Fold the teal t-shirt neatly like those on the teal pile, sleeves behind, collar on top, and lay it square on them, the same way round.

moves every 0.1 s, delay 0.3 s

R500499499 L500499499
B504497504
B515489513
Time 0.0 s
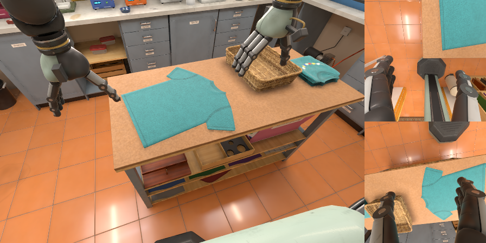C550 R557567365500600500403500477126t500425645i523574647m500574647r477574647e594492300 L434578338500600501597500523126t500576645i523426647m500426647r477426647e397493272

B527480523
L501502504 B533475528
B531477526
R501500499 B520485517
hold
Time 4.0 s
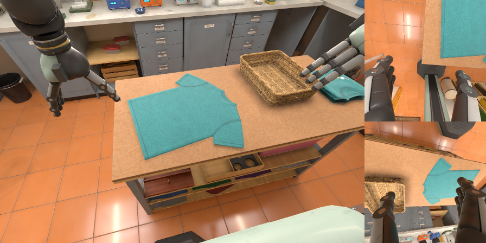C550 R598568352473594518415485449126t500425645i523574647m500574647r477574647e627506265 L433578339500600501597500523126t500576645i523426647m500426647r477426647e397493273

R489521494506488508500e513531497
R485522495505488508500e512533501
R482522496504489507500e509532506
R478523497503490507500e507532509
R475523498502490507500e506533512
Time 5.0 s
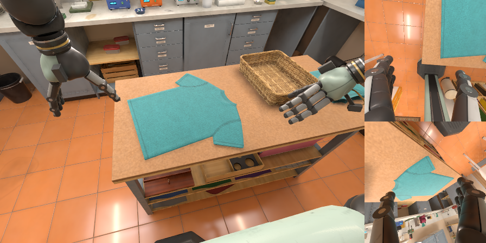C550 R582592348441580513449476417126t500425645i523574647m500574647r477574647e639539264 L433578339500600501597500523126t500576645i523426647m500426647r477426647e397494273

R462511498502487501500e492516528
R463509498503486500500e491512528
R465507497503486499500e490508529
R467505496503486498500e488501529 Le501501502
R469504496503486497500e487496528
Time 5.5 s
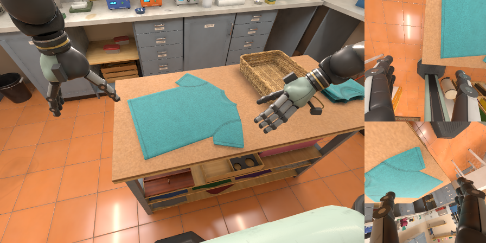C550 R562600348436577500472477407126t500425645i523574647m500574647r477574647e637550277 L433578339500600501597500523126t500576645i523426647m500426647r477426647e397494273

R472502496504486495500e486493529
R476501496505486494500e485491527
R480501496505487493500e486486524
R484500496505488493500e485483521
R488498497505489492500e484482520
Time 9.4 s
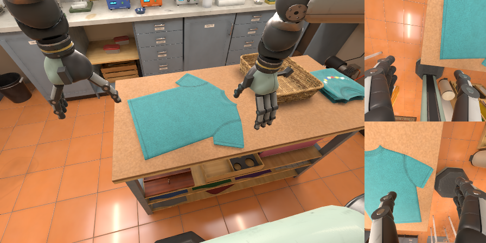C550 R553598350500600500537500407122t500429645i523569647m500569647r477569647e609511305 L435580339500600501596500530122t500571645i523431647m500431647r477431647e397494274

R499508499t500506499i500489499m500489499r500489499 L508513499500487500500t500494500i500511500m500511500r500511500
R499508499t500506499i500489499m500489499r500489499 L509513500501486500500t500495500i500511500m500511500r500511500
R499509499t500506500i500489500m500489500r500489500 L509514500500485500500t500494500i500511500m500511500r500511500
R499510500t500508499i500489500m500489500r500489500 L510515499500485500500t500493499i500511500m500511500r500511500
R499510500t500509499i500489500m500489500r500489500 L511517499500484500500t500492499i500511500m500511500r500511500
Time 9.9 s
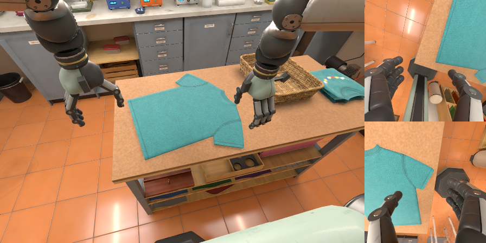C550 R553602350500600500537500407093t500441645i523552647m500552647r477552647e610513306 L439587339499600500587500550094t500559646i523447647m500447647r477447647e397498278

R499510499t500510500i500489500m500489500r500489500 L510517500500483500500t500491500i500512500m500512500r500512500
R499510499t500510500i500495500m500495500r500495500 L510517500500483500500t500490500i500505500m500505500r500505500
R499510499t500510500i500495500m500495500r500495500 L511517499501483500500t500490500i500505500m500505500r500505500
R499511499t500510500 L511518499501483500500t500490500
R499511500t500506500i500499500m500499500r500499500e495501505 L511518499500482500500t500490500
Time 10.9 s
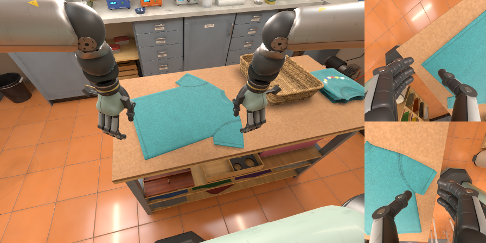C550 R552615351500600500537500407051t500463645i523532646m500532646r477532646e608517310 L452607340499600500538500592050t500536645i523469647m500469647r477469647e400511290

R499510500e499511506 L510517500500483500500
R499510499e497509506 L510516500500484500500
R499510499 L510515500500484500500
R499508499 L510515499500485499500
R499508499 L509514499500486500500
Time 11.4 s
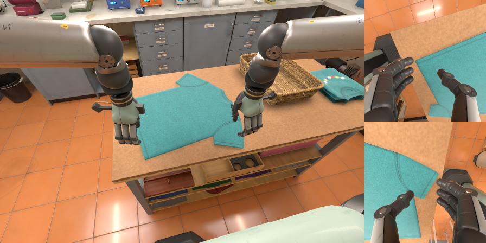C550 R552621351500600500538500408048t500466644i523532646m500532646r477532646e608522312 L458616340499600500507500600051t500535645i523467647m500467647r477467647e404518296

R498508499 L508513499501487500500
R499507500e498508505 L507512500501488500500
R499506499e498510505 L506512499500489500500
R499506499e499509504 L506510499500489500500
R499506499e498507504 L506509499500491500500
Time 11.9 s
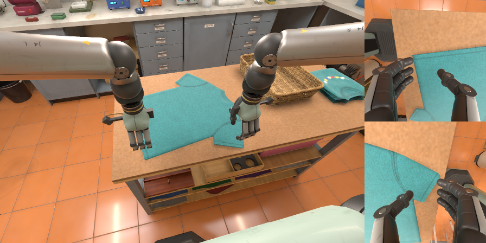C550 R552626351500600500538500408049t500466645i523533646m500533646r477533646e608525314 L463624341500600500480500598050t500535645i523467647m500467647r477467647e407525300

R499504499 L505507499500492500500
R499502499 L502504499
L500501499
hold
hold
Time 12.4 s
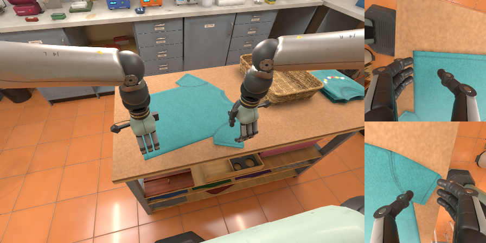C550 R552630352500600500538500407049t500466645i523533646m500533646r477533646e608529315 L466630341500600500463500593050t500535645i523467647m500467647r477467647e410530303

hold
hold
hold
L499498498
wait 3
R500503499 L499504499500499499500
R500508498 L499510499
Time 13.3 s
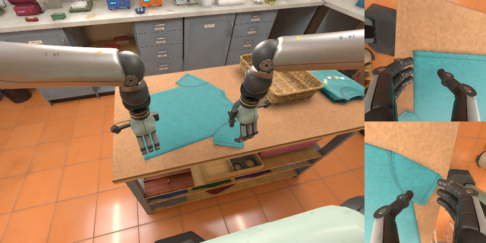C550 R552630352500600500538500407049t500466645i523533646m500533646r477533646e608529315 L466630341500600500463500593050t500535645i523467647m500467647r477467647e410530303

R499513498 L498514499
R499515498501500499500e499513505 L499515499
R499515498e499515505 L499516499501500500500
R500515498e500514504 L499515499
R500513499e498509504 L499513498
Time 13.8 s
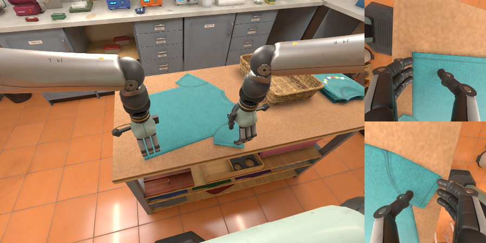C550 R552635352500600500538500407049t500466645i523533646m500533646r477533646e608531316 L466635341500600500462501593050t500535645i523467647m500467647r477467647e409533303

R499510498 L499511499
R499505499
R500501499500501500500 L499501499
hold
hold
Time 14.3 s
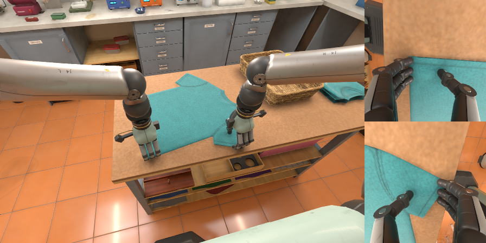C550 R552642351501600500538500407049t500466645i523533646m500533646r477533646e608536318 L466642341500600500462500593050t500535645i523467646m500467647r477467647e410537304

R499500499 L499502499
R499502499500499500500 L499503499
R499503499m500501501 L499504498
R498503499 L499506498
L499506499499500500500
R499504499i500500501
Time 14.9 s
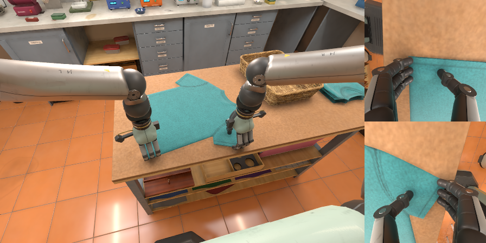C550 R552642352501600500538500407049t500465645i523533646m500533646r477533646e607537318 L466642341500600500462500593050t500535645i523467646m500467646r477467646e410538305

Rt500500501 Li500500501
hold
Rm500501502 Li500501501m500500501r500500501
hold
Rt500499500
Lt500499500
Rt500502500i500498500m500498501r500499501 Lt500498500i500502500m500502500r500502500
Rt500505500i500494500m500495500r500496501 Lt500495500i500505500m500505500r500505500
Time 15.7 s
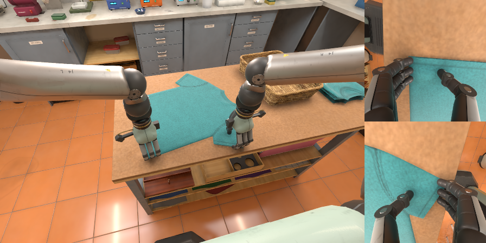C550 R552642352501600500538500407049t500466645i523533647m500533647r477533646e607537319 L466642342500600499462501592050t500535645i523467647m500467647r477467647e410538305

Rr500495500
Rt500505500i500494500m500495500r500494500 Li500505500m500505500r500505500
R499504499t500505500i500494500m500499500r500494500 Lt500501500i500505500m500505500r500505500
Rt500505500i500494500r500495500 Lt500501500i500505500m500505500r500505500
Rt500506500i500494500r500494500 Li500505500m500505500r500505500
Ri500494500r500494500 Li500505500m500506500r500505500
Rt500506499i500493499r500494499 Li500505500r500506500
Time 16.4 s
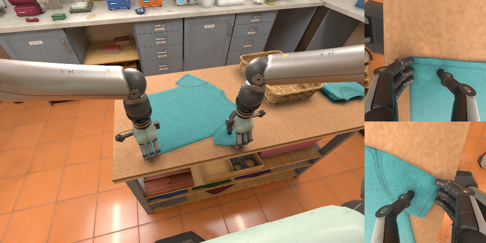C550 R552642352501600500538500407046t500468645i523528647m500532647r477527647e607537319 L466642342501600499462501593047t500534645i523469647m500469647r477470647e410538306

R499504499500500501500t500501499i500498499r500494499 L498506500i500505500m500506500
Rr500494499 Li500505500r500506500
Rr500495500 Li500505500m500506500r500506500
R499504499r500496500 Li500506500m500501500r500506500
Rr500496500 Lr500502500
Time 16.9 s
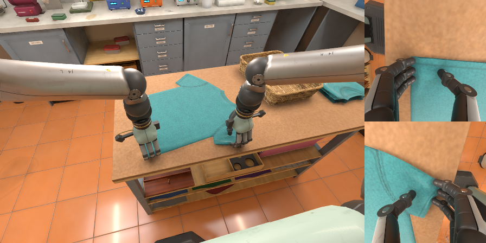C550 R551642352500600500538500407043t500471645i523525647m500532646r477519646e607537319 L466642342501600499462501593046t500535645i523471647m500472647r477473647e410538306

Rt500500501r500495500 Li500506500r500501499
hold
Rr500495500 Lt500492499i500505499m500505499r500506499
Rm500501500r500494500 Lt500478495i500512497m500512497r500512497
Lt500466488i500519494m500519494r500518494
Rt500502499m500500501r500498499 Lt500466486i500521494m500520494r500519494
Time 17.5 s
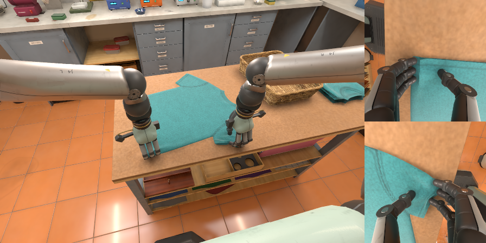C550 R551642352500600500538500408043t500470645i523525646m500532646r477514647e607537319 L466642342501600499462501592045t500535645i523474647m500473647r477474647e410538306

Rt500516495i500492498m500492499r500492496 Lt500475488i500518495m500517495r500516495
Rt500529489i500485496m500485497r500485493 Lt500485494i500513497m500513497r500512497
Rt500534484i500481494m500481495r500482491 Lt500487495i500510498m500515497r500510498
Rt500526487i500484495m500482496r500485494 Lm500516496r500509498
Rt500516492i500488496m500486497r500489496 Lt500486493i500506499m500518495r500509498
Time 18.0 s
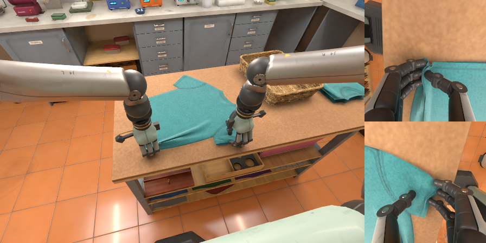C550 R551642352500600500538500408040t500473644i523524646m500531646r477511646e608537318 L466643341500600499462501592001t500506636i523494641m500488643r477494641e410539305

Rt500508498i500492498m500490498r500492499 Lt500485492i500505499m500519494r500509497
Rt500508498i500493499m500489498r500493499 Lt500484491i500505498r500509496
Rm500488497r500493499 Lt500483490m500520493r500509496
Rt500509496i500495500m500486496r500493498 Li500504499r500509496
Rt500510495i500496499m500485495 Lt500483490
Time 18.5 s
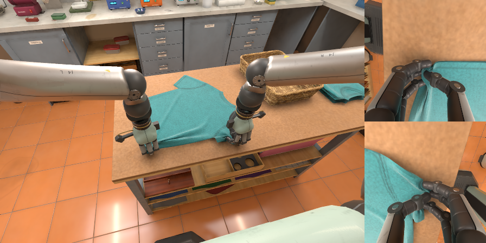C550 R551643352500600500538500407000t500502633i523503640m500516643r477491639e607537318 L466642341500600499462501593000t500506638i523504640m500488645r477500642e410538305

Rt500511494i500496499m500484495 Lt500482490m500521493
Ri500496499 Lr500508496
Rt500511493m500483494 Lm500521492
Rt500512493 Lt500481489i500502500m500522492r500509496
Rm500482494
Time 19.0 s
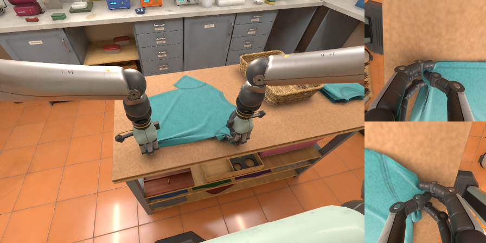C550 R551642352500600500538500407000t500503635i523497640m500516645r477486639e607537318 L466642341500600499462501593000t500505639i523508639m500488645r477502642e410538305

Ri500499500 Lt500481488i500502499r500510495
R500501498 L499504498t500480488i500502499m500523491
R501498497t500512492i500498500m500481493 L499501498501500500500
R501494496 L500498498
R501491495500501500500t500513492 L500494497501500501500m500524490r500509495
R500490494 L500492496i500501500r500509495
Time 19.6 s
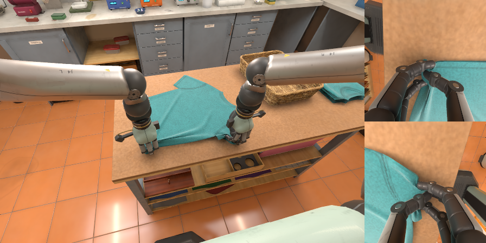C550 R551642352500600500538500408000t500504636i523494639m500516646r477485639e607537318 L466642341501600500462501593000t500505640i523510639m500488646r477503643e410538305

R501493492i500499499m500480492 L500494497t500481488m500526489r500509495
R501497491t500513491i500499499m500479492 L499497497i500502500
R502498489i500498500 L499498497
R502497488i500498500m500478491 L499498497m500527488r500508496
R502497487t500514490m500477491 L500497497
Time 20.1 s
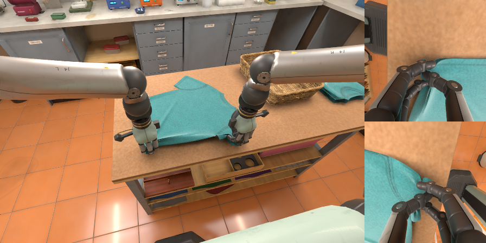C550 R552639349500600500537500407000t500505637i523492639m500517647r477485639e610536316 L466639340500600501462499593000t500502639i523511639m500487648r477506642e410536304

R502497486 L500497497t500482488i500501499r500508496
R503498486 L500498497m500528487
R503498487t500515489i500499500m500476491 L500498497
R502498489i500498499m500475490 Li500501500r500508495
R501498492t500518488i500497499m500474490 L499499498
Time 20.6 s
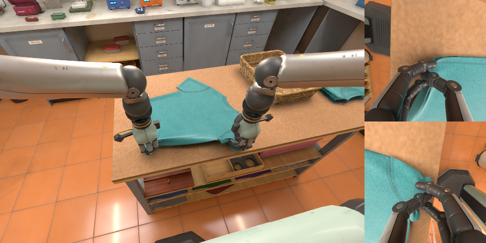C550 R553638342500600500537500407000t500505638i523490639m500517647r477485639e613536313 L467638339500600501462499593000t500501639i523513638m500487649r477507642e409536304

R500499495i500497499 L499499498
hold
Rt500518486m500473489
hold
L499501499
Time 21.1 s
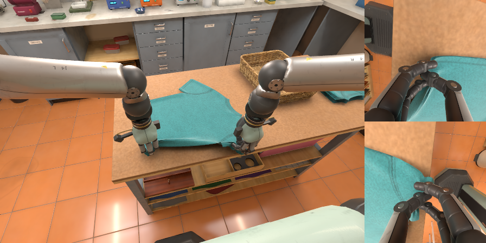C550 R554637339500600500537500407000t500505639i523487638m500518648r477486639e615537311 L467638339500600501462499593000t500500639i523514638m500487649r477507642e409535304

Rm500472488 L498504500500500499500
L498506500499500499500
L498507501
L499506501
L499503500
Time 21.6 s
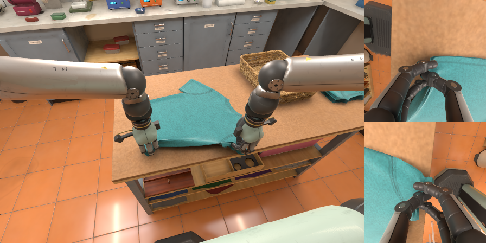C550 R554637339500600500537500407000t500505640i523487638m500518649r477486639e615537311 L467639339500600500463500593000t500500639i523514638m500487649r477507642e409536304

L499501499
hold
R500499499
hold
Lt500485490i500498501m500526488r500506496
L499502497t500500499i500483506m500511494r500491502e501498500
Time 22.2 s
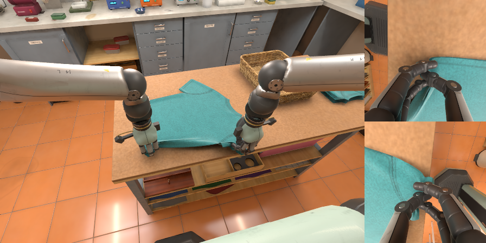C550 R554637339500600500537500407000t500505640i523487638m500518649r477486639e615537311 L467641340500600499463501593000t500500639i523514638m500487649r477507642e410538304

Re496495502 L500503496t500523506i500465509m500490498r500473505
L500503495t500534506i500461507m500480498r500467504
L500502495t500537505i500471503m500477498r500471502
L501500495t500530502i500471501m500478499r500475500
L501500495t500524501i500486500m500483499r500480500
L500501496t500517500i500494500m500495500r500490500
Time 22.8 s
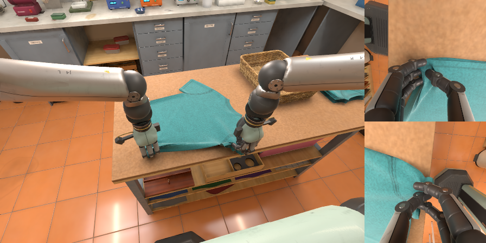C550 R554637339500600500537500407000t500506640i523487638m500518649r477485639e615536311 L467642339500600500462500593015t500515643i523489645m500482646r477486646e410537304

L500501496m500499501r500499500
L500501496t500490500i500505500m500506501r500508500
L500501496t500473495i500511498m500512499r500514498
L500500496t500460489i500517496m500518497r500519496
L501501494t500464488i500516496m500517496r500517496
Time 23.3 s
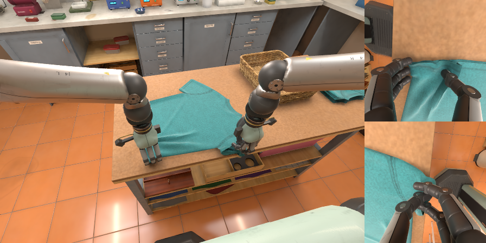C550 R554637339500600500537500407000t500506639i523487638m500519649r477483638e615536311 L467642337500600500462500593065t500544644i523465646m500461646r477461646e409537304

L501500495t500479494i500512498m500513498r500512498
L501499496t500495501i500507500m500507500r500507500
L501499496t500505506i500502502m500502502r500502502
L501499495t500509506m500499502
L501500495t500508505i500499502r500499502
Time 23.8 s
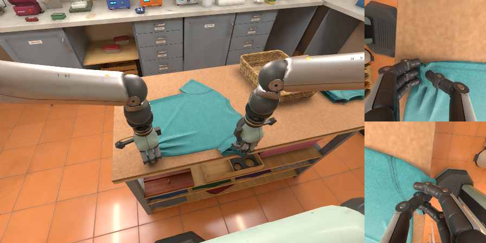C550 R554637338500600500537500407000t500506639i523487638m500519649r477483638e615536311 L468642335500600500462500593009t500507635i523483643m500481643r477483643e409537304

L500500496t500506504m500499501r500499502
L500500496t500505503i500499501
L500500496
L500500496t500504502i500500501
L500501495
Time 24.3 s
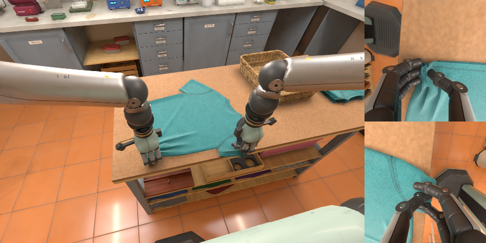C550 R554637339500600500537500407000t500506639i523487638m500519649r477483638e615536311 L468642333500600500462501593014t500513642i523485645m500481645r477484645e409537304

L501501495
L500501495t500502501m500500501
hold
Lt500504501i500495500m500498501r500496501
Lt500509501i500491500m500495500r500492501
